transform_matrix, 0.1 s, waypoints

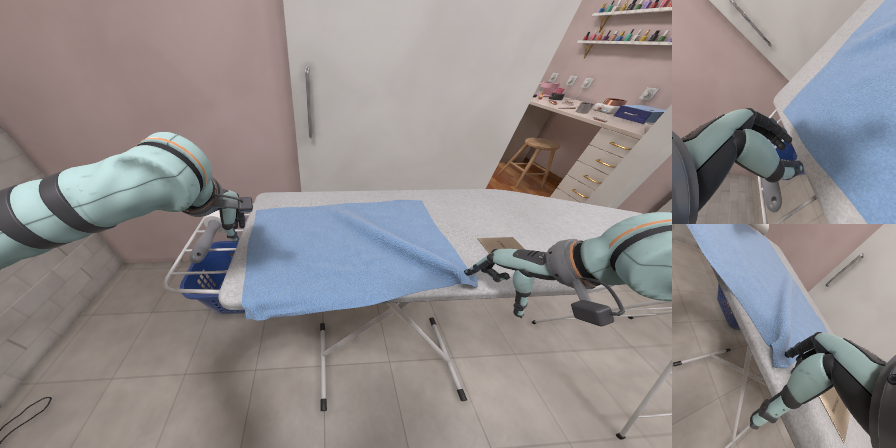R 453 -307 902, -1 0 -100, 91 42 0, 59, tips 12 -11 103, 13 85 105, 5 36 63. L 585 168 945, 0 0 -100, -100 -7 0, 27, tips 13 -19 104, 18 -59 105, 4 -59 105. Camera 235 -6 1248, 77 -6 -64, -6 -100 2
right matrix: -0.418 0.908 -0.006 0.453 0.908 0.418 0.004 -0.307 0.006 -0.004 -1.000 0.902; gripper: 0.059; thumb: 0.012 -0.011 0.103; index: 0.013 0.085 0.105; middle: 0.005 0.036 0.063
left matrix: 0.070 -0.998 0.000 0.585 -0.998 -0.070 -0.003 0.168 0.003 0.000 -1.000 0.945; gripper: 0.027; thumb: 0.013 -0.019 0.104; index: 0.018 -0.059 0.105; middle: 0.004 -0.059 0.105

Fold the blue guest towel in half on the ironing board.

right matrix: -0.418 0.908 -0.006 0.453 0.908 0.418 0.003 -0.307 0.006 -0.004 -1.000 0.912; thumb: 0.013 -0.011 0.103; index: 0.013 0.089 0.104; middle: 0.005 0.037 0.063
left matrix: 0.056 -0.998 0.006 0.584 -0.998 -0.056 -0.003 0.168 0.004 -0.006 -1.000 0.945
